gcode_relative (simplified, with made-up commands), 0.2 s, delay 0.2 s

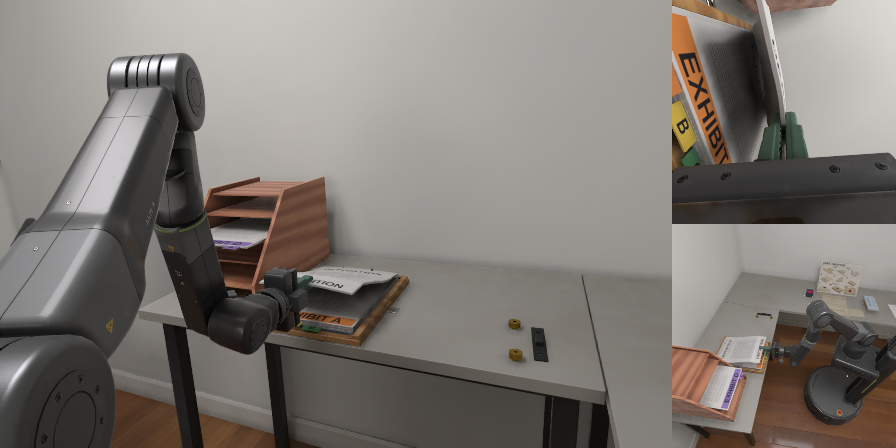R 628 298 883, 96 29 -3, 3 1 100, 4. Base. Camera 36 -339 1209, 72 66 -23, 66 -75 -6

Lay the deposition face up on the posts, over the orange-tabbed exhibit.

G91 G1 X-3.2 Y-1.3 Z-18.4 A-1.0 B3.0 C-0.1 S0.0
